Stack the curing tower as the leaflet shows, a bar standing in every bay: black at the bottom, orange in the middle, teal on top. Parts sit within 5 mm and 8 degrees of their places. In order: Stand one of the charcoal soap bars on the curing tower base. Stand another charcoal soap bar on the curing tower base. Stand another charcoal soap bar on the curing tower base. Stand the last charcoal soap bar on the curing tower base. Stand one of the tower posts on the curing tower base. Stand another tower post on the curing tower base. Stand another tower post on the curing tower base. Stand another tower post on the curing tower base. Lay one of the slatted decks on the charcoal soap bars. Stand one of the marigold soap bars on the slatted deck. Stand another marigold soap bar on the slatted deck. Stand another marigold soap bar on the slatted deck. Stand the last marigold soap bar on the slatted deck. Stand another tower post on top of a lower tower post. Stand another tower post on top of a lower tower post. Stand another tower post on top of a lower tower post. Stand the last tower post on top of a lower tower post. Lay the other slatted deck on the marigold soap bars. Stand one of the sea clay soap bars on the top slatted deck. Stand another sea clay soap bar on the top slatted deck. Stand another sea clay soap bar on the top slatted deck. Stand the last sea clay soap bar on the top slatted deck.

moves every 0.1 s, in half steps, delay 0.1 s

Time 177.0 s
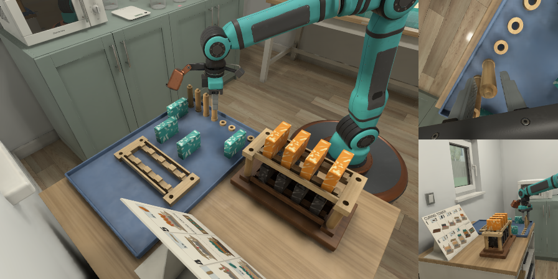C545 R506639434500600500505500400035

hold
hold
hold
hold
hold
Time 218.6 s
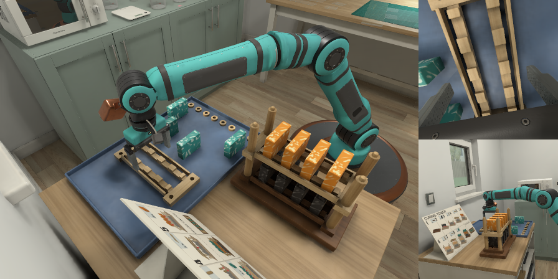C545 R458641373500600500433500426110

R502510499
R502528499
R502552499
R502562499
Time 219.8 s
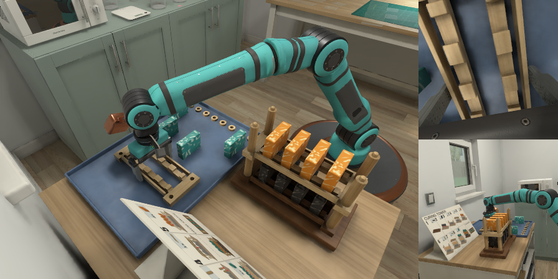C545 R458654373500600500433500426104

R502496499500500500490
R502494499500500500490
R502478499500500500490
R503456501
R503420501
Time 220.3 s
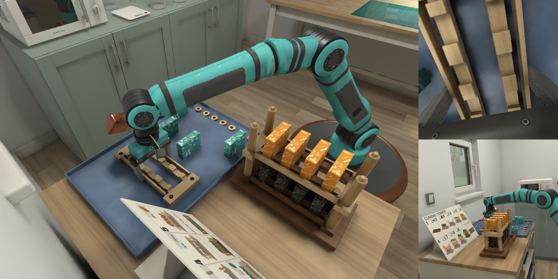C545 R458654372500600500433500426102

R504392500
R514374491
R528370480
R548378467
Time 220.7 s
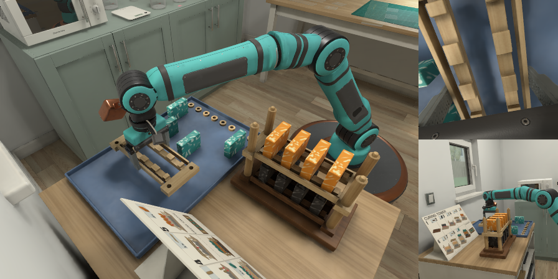C545 R458638372500600500433500426102

R565386454
R580398447
R590406443
R597416443
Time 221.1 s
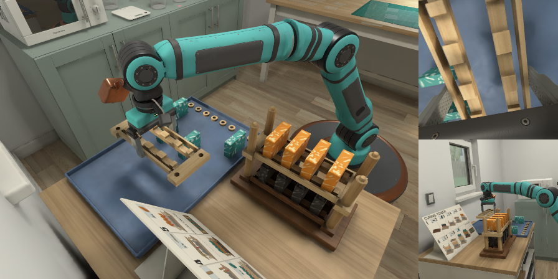C545 R467619365500600500433500426102

R602422445
R606426447500498500500
R611430451
R616434455
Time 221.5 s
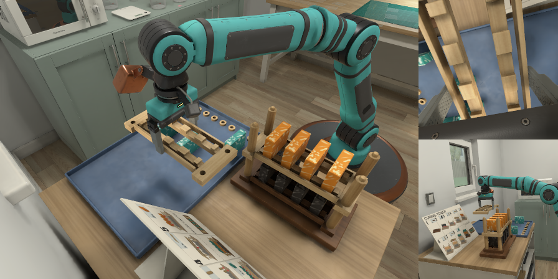C545 R484606356500600500433500426102

R619438460
R622444465
R626448470
R629452475
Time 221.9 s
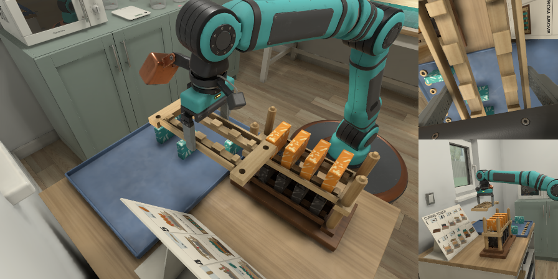C545 R504596349500600500433500425102

R632454480500498500500
R635460488
R634466495
R636476501
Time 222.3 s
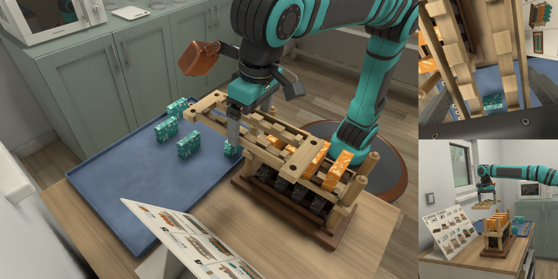C545 R526588345499600500434500425102

R635484507
R629500513499498498500
R617516516
R585532515
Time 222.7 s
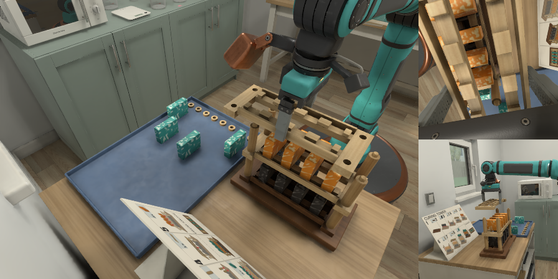C545 R548586346499600500434500425102

R551536510
R522528505
hold
hold
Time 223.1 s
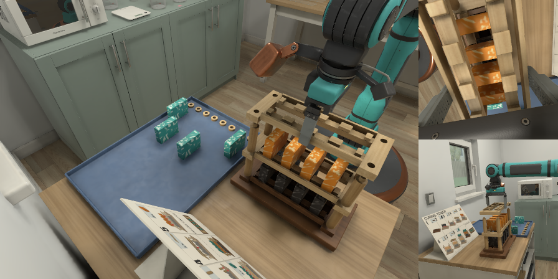C545 R560592347500600500435500424102

hold
hold
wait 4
R499506503
R500516504
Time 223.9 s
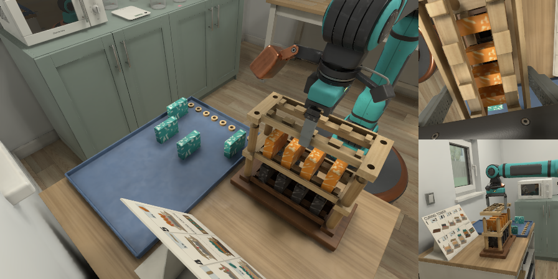C545 R560592347500600500435500424102

R500520504
R501518502
R503516501
R503516501
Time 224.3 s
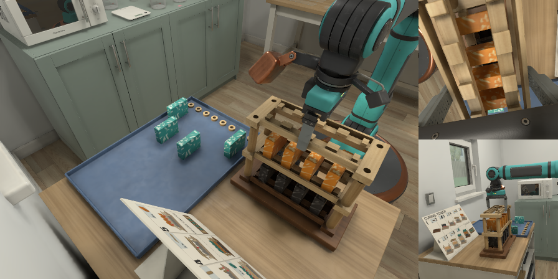C545 R559596348500600500435500424102

R501510502
R501502502
hold
hold
R501500502500500500510
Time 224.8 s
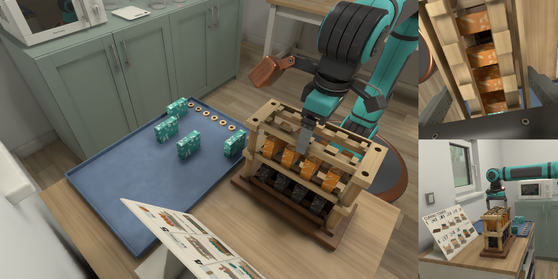C545 R560598348500600500434500424102

hold
hold
hold
R503486501
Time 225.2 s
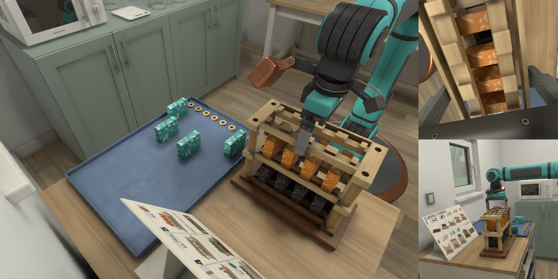C545 R559598348500600500434500424110

R503468501
R499452506500496500500
R493444511500490500500
R485446521500478500460
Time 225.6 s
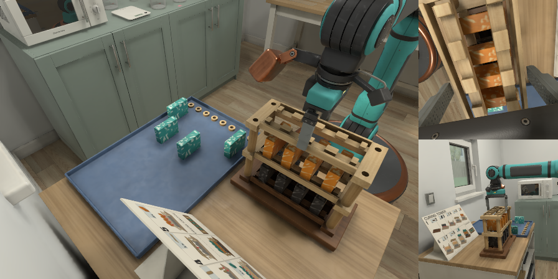C545 R559593348500600500435500424110

R477452531500466500460
R471456540500458500460
R465458546500454500464
R462460548500452500500
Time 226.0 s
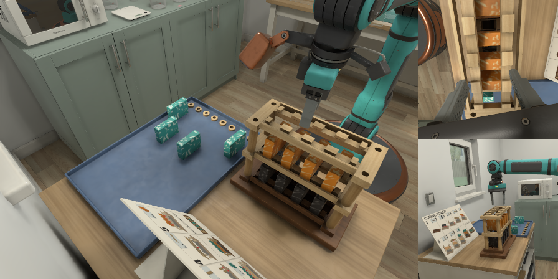C545 R555585353500600500452500413051

R461462551500452500500
R459464552500452500500
R459466555500452500500
R459470555499452503500
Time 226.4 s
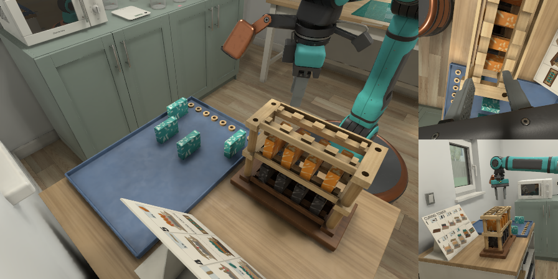C545 R548579361501600500479500402042

R459476555499452503500
R459480555501452502500
R459486555500452500500
R456492554500452500500
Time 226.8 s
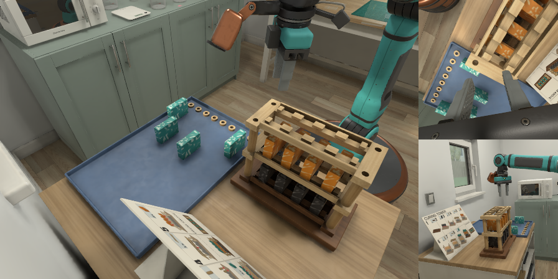C545 R541575370500600500508500400042

R459498555500452500500
R459506555500452500500
R459516552500452500500
R459530552500452500500
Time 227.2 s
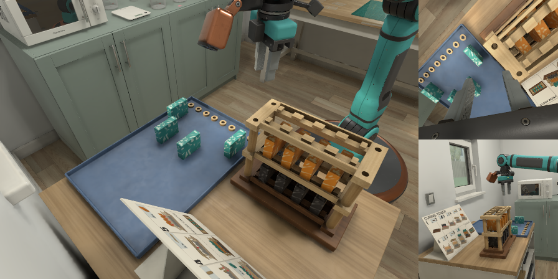C545 R533575380500600500536500407042

R462546548501452502500
R465566546501454502500
R467588542501454502500
R475610535500460500500
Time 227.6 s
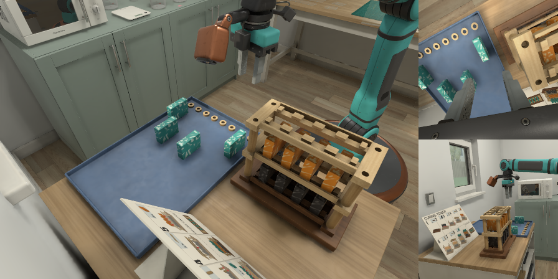C545 R526584388500600500561500421042

R481626526500470500500
R491632515500484500500
R498634508
R502634503
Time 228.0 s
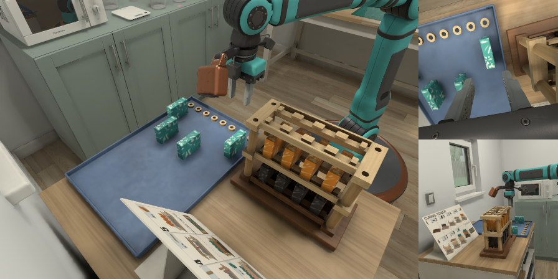C545 R522606392500600500573500432042

R503632501
R503616501
R503592501
R503558501
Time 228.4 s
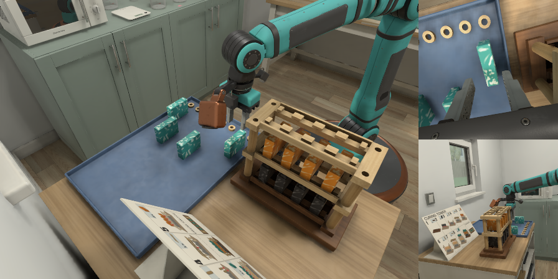C545 R522628392500600500573500432042

R503528501
hold
hold
hold
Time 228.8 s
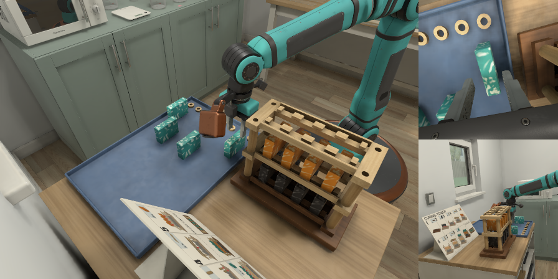C545 R522634392500600500573500432042

hold
hold
R503496498500498500500
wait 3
R503514501
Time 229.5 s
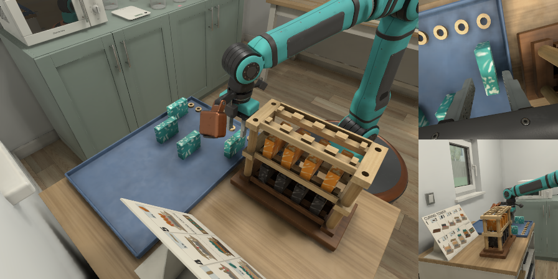C545 R523634392500600500574500433042

R503530501
R503548501
R502554499
R503548501
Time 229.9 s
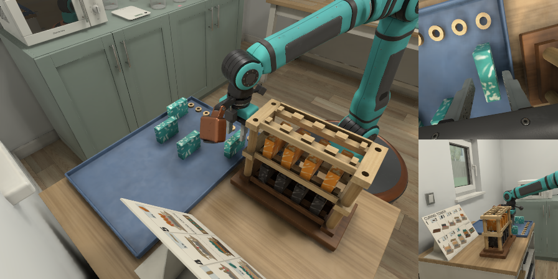C545 R522639392500600500574500433042

R503536501
R503518501
hold
hold
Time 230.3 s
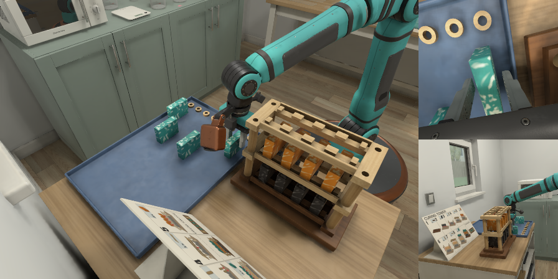C545 R523646392500600500574500433042

R502498499500500500460
R502498499500500500460
R503498501500500500465
hold
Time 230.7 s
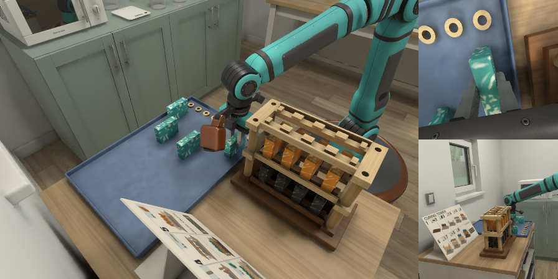C545 R523646392500600500574500433024

R503494501
R503480501
R502458499
R503422501
R503392501
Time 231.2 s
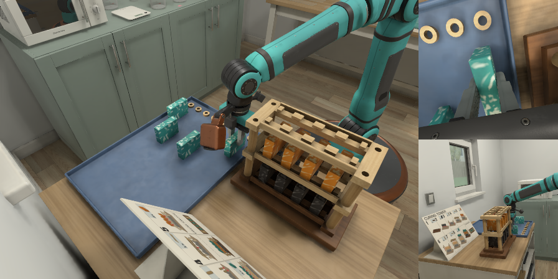C545 R523644392500600500574500433024

R503370501
R503364501
R502362499
R502362499
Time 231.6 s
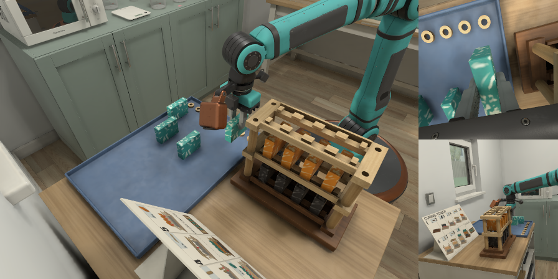C545 R523624392500600500574500433024

R507362493
R515366486
R529372472
R543380456
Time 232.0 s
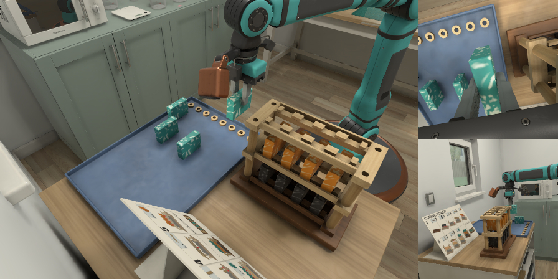C545 R523601391500600500574500433024

R559394439
R570408427
R578426417
R585440410500498500500
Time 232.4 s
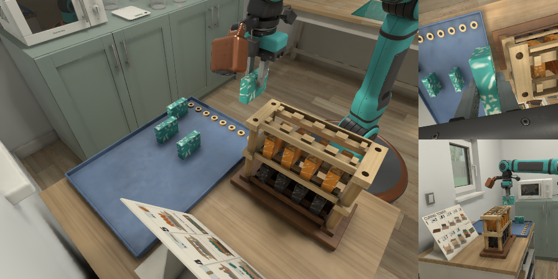C545 R531582382500600500574500433024

R588456404
R592468402
R593478401
R593486401
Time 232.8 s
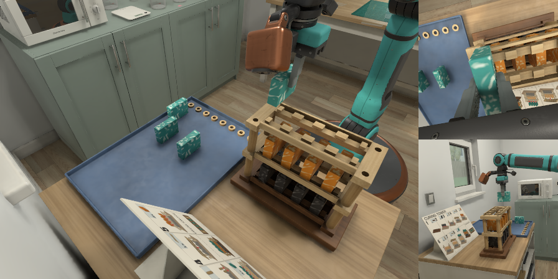C545 R546574366500600501575501433024

R593496401497498499500
R591506400
R590516403
R584524409
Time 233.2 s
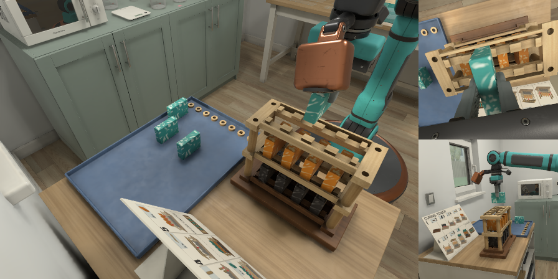C545 R561573349500600500575500434024

R567530429
R544532453
R524524478
R510512494500500500500
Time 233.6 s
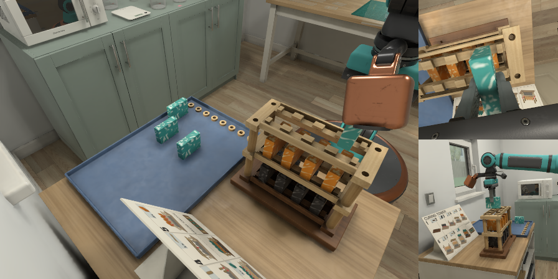C545 R573578336500600500575500434024

hold
hold
hold
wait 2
R499498503
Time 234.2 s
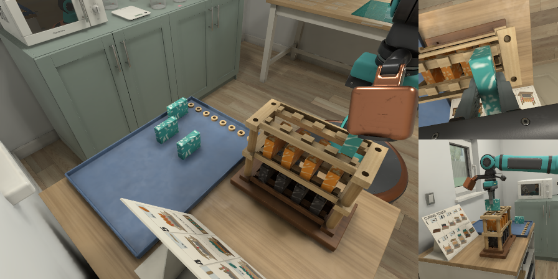C545 R575580335500600500575500434024

hold
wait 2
R499506503
R500514504
R500522504
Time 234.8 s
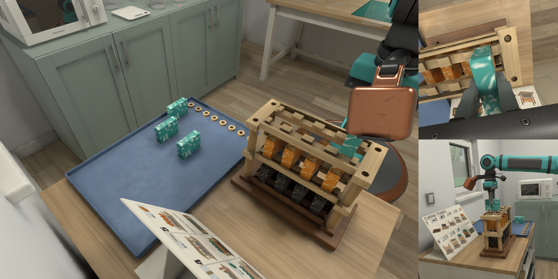C545 R574580335500600500575500434024

R502522503
R501518502
R501512502
hold
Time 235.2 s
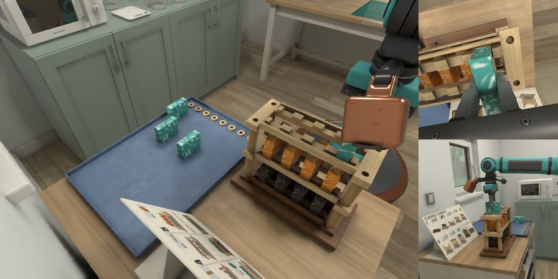C545 R574584335500600500575500434024

R501500502
hold
hold
R501500502500500500514
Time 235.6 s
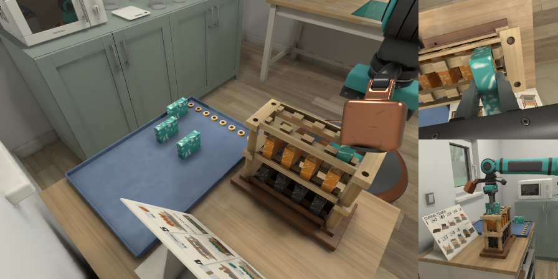C545 R574585335500600500575500434024

hold
hold
hold
R501486502
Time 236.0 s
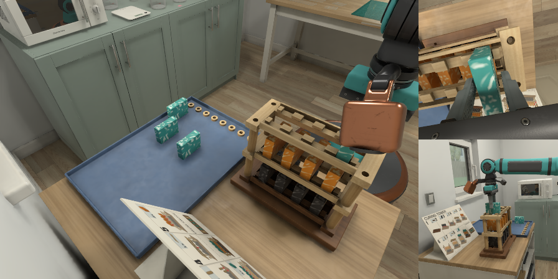C545 R574585335500600500575500434038

R501470502
R498450504
R491434508
R471434521500500500503
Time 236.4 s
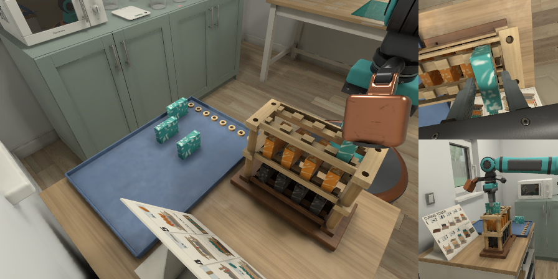C545 R574582335500600500575500434038

R442452539
R414476559
R397498570
R391512574
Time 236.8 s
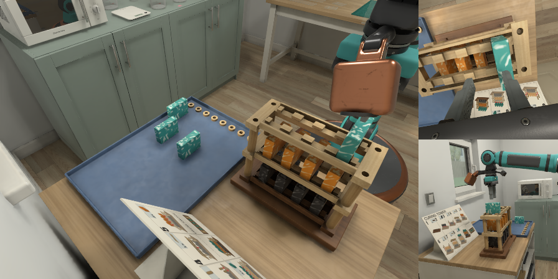C545 R566573340500600500575500434041

R388522573
R390528572
R390532572501502502500
R391538571
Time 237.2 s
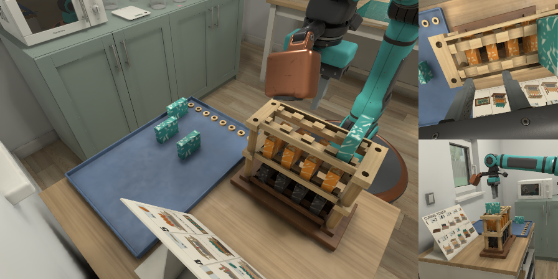C545 R547576352501600500575500434041

R393542570
R396546571
R396550568
R398554567
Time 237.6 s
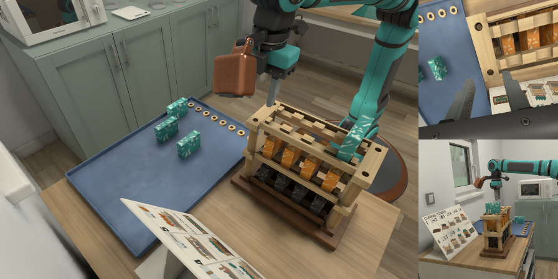C545 R528583364500600500575500433041

R401558565500502500500
R403564564
R406570562
R410576560
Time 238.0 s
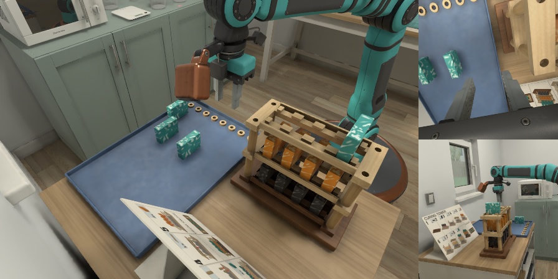C545 R510594375501600500574499433041

R415582556
R420590553
R428598548
R439606541
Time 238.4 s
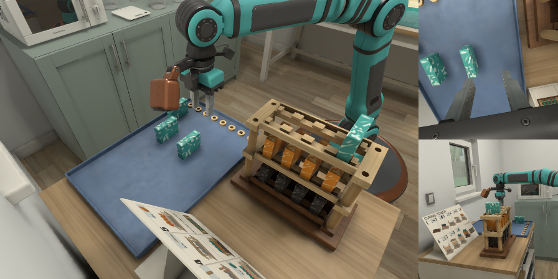C545 R495608385501600500574499433041

R452608533
R467602523
R482582513
R494552506
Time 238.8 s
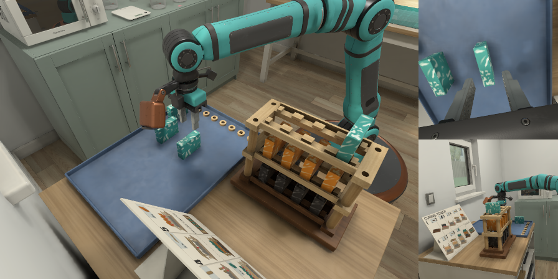C545 R485627391501600500574499433041

R501526502
hold
hold
hold
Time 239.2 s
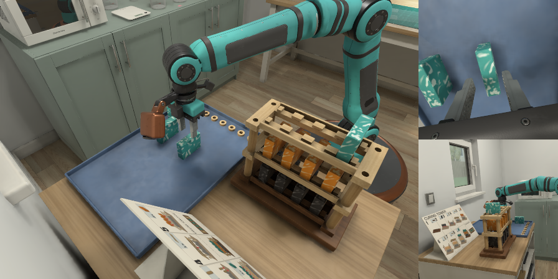C545 R484634392500600500574500433041

hold
hold
R503496498
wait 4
R502512499
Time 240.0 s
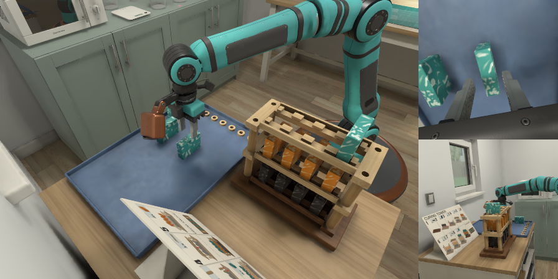C545 R484634392500600500574500433041

R502528499
R502548499
R502554499
R502548499
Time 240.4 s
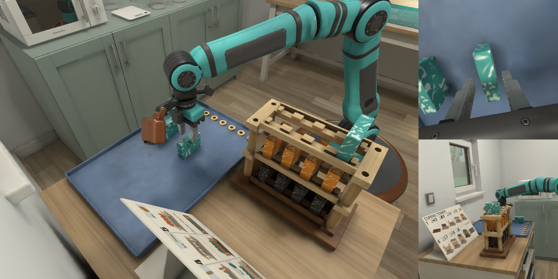C545 R484639391500600500574500433041

R503534501
R503518501
hold
hold
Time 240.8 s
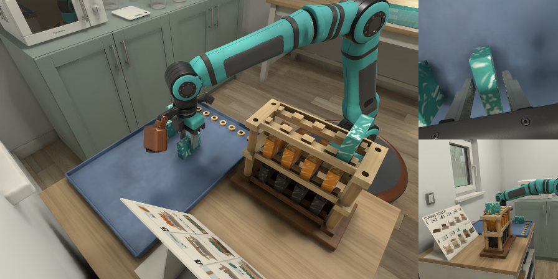C545 R484646391500600500574500433041

R503496501500500500460
R503496501500500500460
R503496501500500500464
hold
